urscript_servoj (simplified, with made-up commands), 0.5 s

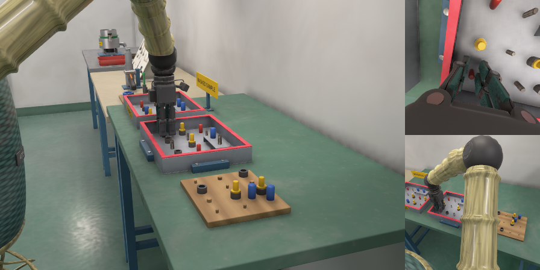R joints 132 -16 57 93 -41 -54 71, 551 343 30, 0 1 -100, 15 -99 -1, 23. Torso joints 483. Camera 480 -945 428, 14 94 -31, 99 -15 -2
servoj([2.2957, -0.2739, 0.9981, 1.6232, -0.7141, -0.9347, 1.2334])
rq_move(203)
set_torso([0.483])

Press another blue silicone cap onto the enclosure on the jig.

servoj([2.2962, -0.2710, 0.9981, 1.6262, -0.7130, -0.9339, 1.2327])
rq_move(184)
